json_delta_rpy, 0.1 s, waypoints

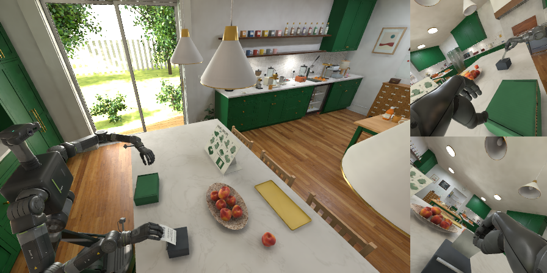R 564 -453 169, 78 -11 -62, 61 -9 78, 0, tips 15 43 124, 20 55 125, 4 53 125, -12 49 121, -28 52 110. L 556 111 179, 5 -49 -87, -55 71 -43, 40, tips 15 -20 124, 21 -74 125, 4 -74 125, -12 -75 122, -27 -77 109. Base. Camera 613 -997 1042, 30 80 -53, 93 -36 -1

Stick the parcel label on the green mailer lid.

{"right": {"position": {"x": -6.2, "y": 7.9, "z": 20.7}, "rotation": {"roll": 0.1, "pitch": 0.1, "yaw": -0.6}, "thumb": {"thumb_x": 0.9, "thumb_y": 9.7, "thumb_z": -3.3}, "index": {"index_x": -0.3, "index_y": -7.3, "index_z": -2.8}, "middle": {"middle_x": -0.2, "middle_y": -4.4, "middle_z": -1.9}, "ring": {"ring_x": 0.0, "ring_y": -0.2, "ring_z": -0.1}, "little": {"little_x": -0.1, "little_y": -0.1, "little_z": 0.0}}, "left": {"position": {"x": 0.4, "y": -2.1, "z": -0.3}, "rotation": {"roll": -0.1, "pitch": 0.1, "yaw": 0.1}, "grip": 0.37, "thumb": {"thumb_x": 0.0, "thumb_y": -2.5, "thumb_z": 0.0}, "index": {"index_x": 0.0, "index_y": 2.0, "index_z": 0.0}, "middle": {"middle_x": 0.0, "middle_y": 0.7, "middle_z": 0.1}, "ring": {"ring_x": 0.0, "ring_y": 3.5, "ring_z": 0.0}, "little": {"little_x": 0.0, "little_y": 3.5, "little_z": 0.0}}, "base": {"forward": 0.2, "left": 0.0, "turn_left": 0.0}}
